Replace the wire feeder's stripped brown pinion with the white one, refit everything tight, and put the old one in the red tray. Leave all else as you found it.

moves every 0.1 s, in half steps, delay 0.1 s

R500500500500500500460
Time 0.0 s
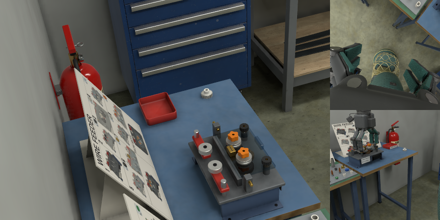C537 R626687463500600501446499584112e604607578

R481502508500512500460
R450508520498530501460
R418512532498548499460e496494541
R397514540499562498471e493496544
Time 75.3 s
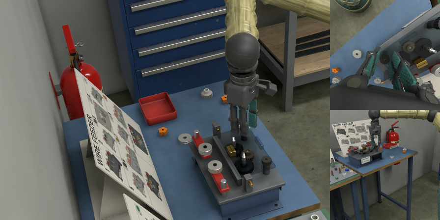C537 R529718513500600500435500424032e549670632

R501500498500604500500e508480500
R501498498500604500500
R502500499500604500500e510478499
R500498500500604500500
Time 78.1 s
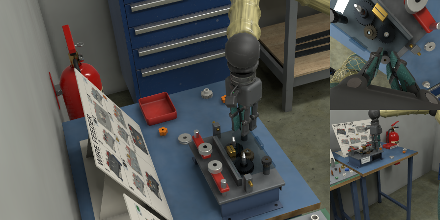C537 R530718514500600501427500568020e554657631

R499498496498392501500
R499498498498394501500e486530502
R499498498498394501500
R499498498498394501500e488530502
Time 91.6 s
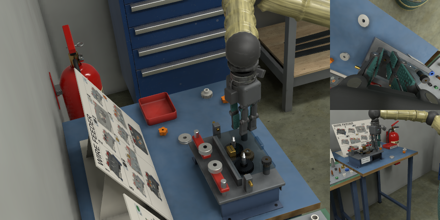C537 R529717513500600500558500419020e546676631

R501498498500424500500e495514497
R501498498500466500500
R501498498500492500500
hold
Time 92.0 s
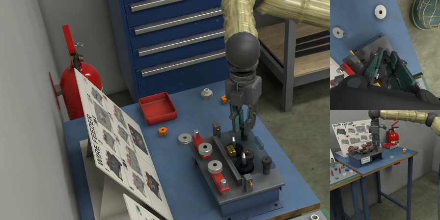C537 R529717513500600500588500452020e545679631

R501498498500500500511
R501498498500528500500
R501498498500570500500e504488501
R501500498500596500500
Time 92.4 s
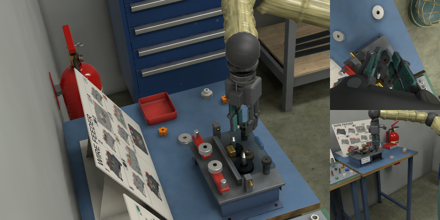C537 R529717513500600500580500440032e545679631

R500500500500604500500e507480504
R500498500500604500500
R500498500500604500500e506482500
R502498499500604500500
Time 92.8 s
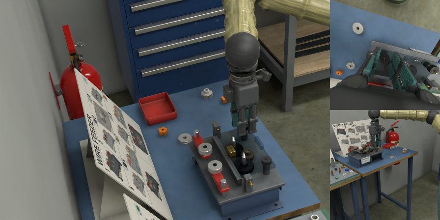C537 R529717513500600500516500401032e547674631

R502500499500604500500e507482502
R502498499500604500500
R501500498500604500500e508480500
R500498500500604500500
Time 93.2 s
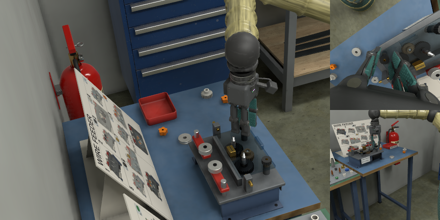C537 R529717513500600500441500419032e549670632

R500500500500604500500e508480500
R502498499500604500500
R502500499500604500500e510478497
R502498499500604500500
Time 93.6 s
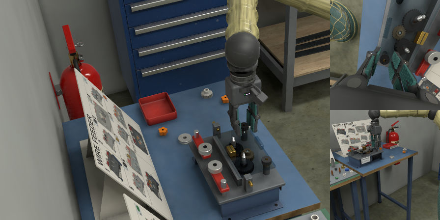C537 R529717513500600500401500484032e551665632

R500498500500604500500e510478497
R500498500500604500500
R502500499500604500500e511474496
R502498499500604500500
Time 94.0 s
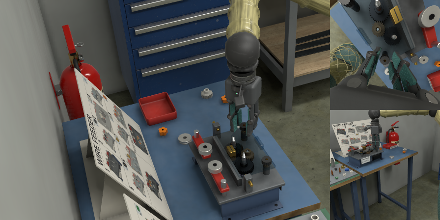C537 R529717513500600500419500558032e553660632

R502498499500606500500e515472495
R499498498500608500500
R500500500499608498500e517468493
R502498499499608498500e517468495
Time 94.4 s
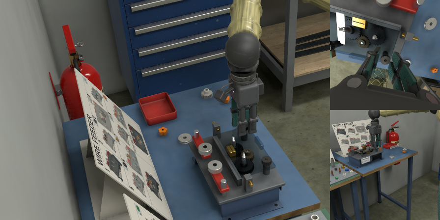C537 R529717513500600500485500599032e557653630

R502500499500610500500e519466492
R499498498500610500500
R500498500500608500500e524462489
R502498499500608500500e524464489
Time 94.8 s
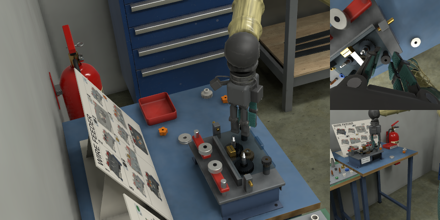C537 R529717513500600500562500578032e561645629

R502500499500566500468
R500498500500482500500e495508504
R500500500500418500500
R498500499500394500500e474540512
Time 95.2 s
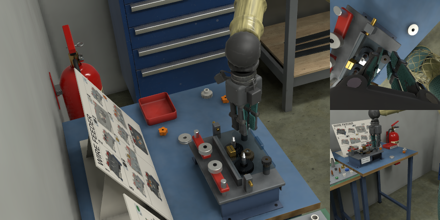C537 R530717513500600500577500564021e563642628

R499500498501388502500
R499500498498388501500e476540511
R499500498500388500500e476542510
R499500498500388500500
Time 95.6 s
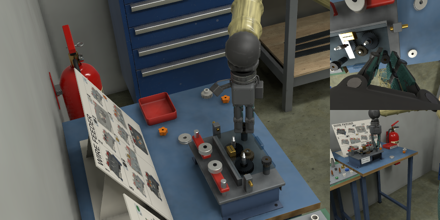C537 R530717514500600500506500600021e559649630

R499500496498390501500e481536506
R499500496498390501500
R499500496498392501500e485534505
R499500496498394501500
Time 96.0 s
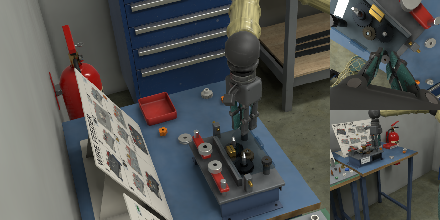C537 R530717514500600500432500573021e555656631

R499500496498394501500e484532503
R499500496498394501500
R499500496498394501500e486530502
R501500496498394501500
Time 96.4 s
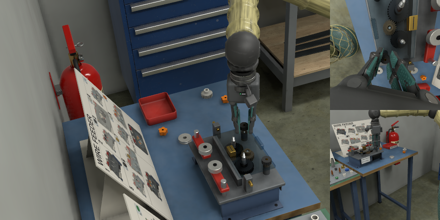C537 R530717514500600500400500504021e552662632

R501500496498394501500e487530500
R501500496500392500500
R501500496500394500500e487530500
R501500496498394501500
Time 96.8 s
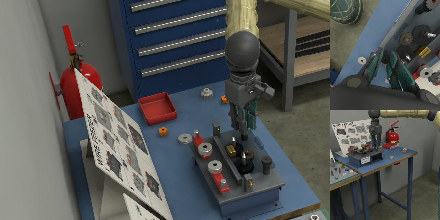C537 R529717514500600501426500433021e550668632

R501500496499392498500
R501500496500392500500e491524499
R501500496498394501500
R501500498499394498500e491524499
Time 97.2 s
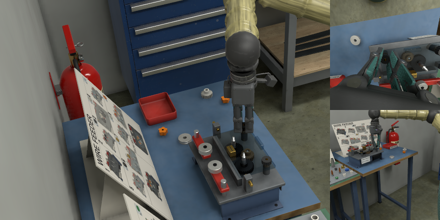C537 R529717513500600500496500400021e548672632

R501498498500396500500
R501496498500394500500e491522499
R501496498500394500500
R501498498499408498500e494520500
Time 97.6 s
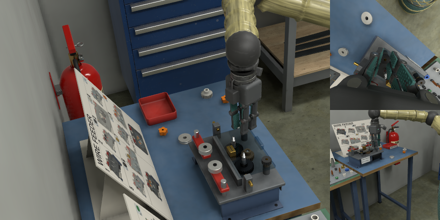C537 R529716513499600500567501426021e546677631

R501498498498446499500
hold
R502498499500498500500
hold
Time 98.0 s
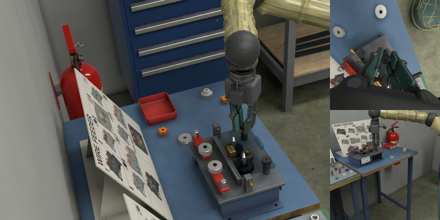C537 R529716513500600500588500452021e545679631

R500496500
R500486500
R502478499
R502474499
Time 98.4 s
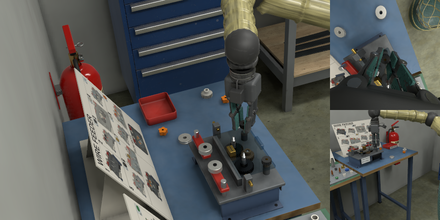C537 R529714513500600500588500452021e545678631

R500472506500512500500
R499468530500544500500e510488524
R498472555500576500500e515488550
R498490574500594500500e519496568
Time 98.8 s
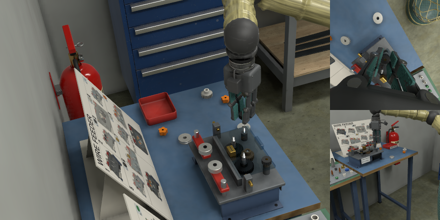C537 R529708517500600500575500434021e547676633

R497512578500600500500e521504575
R496534575502602499500e520512573
R496544570502602499500e519518569
R498552568502604499500e521520567
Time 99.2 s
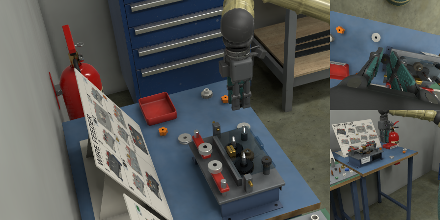C537 R528712534500600500510500400021e551676648

R499554565500602500500e522522564
R499556563500602500500e521526563
R499556563499602498500e523526560
R499556563499604498500e525528559
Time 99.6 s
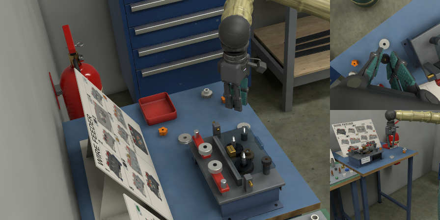C537 R528724548500600500438500421021e556681663

R499554563500602500500e523534556
R497554559502600499500e522534552
R497554553502594499500e523528547
R498550540502580499500e517526536
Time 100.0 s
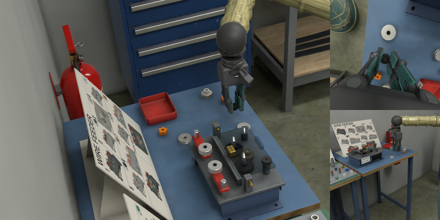C537 R527737561500600500401500485021e561688675

R500542527500560500500
R500528513500532500500
R501516502
hold
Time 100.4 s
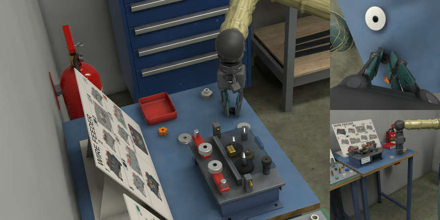C537 R526744566500600499402500522021e564693681

hold
R500500500500500500500
hold
hold
hold
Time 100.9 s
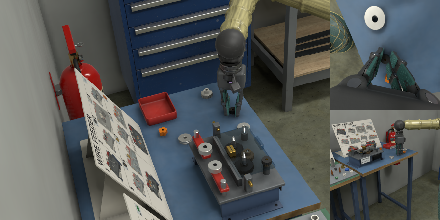C537 R526744567500600500402500522021e564693681

R500500500500500500500
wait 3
R501500498500500500513
hold
hold
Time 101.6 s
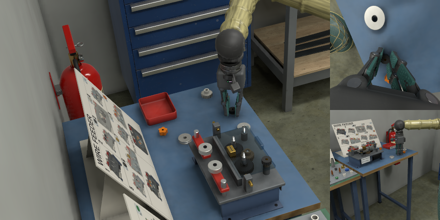C537 R526744567500600500402500522021e564693681

hold
R502496499500500500504
R503472491500512500500
R504444480500532500500
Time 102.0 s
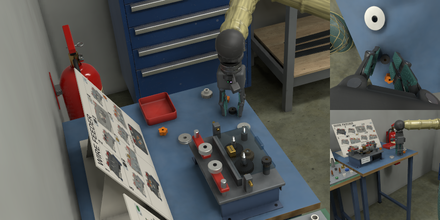C537 R526744567500600500402500522038e564693681

R509424453500556500500
R511418428502578499500e474442437
R514418410502590499500e472434421
R513422406500592500500e477430417
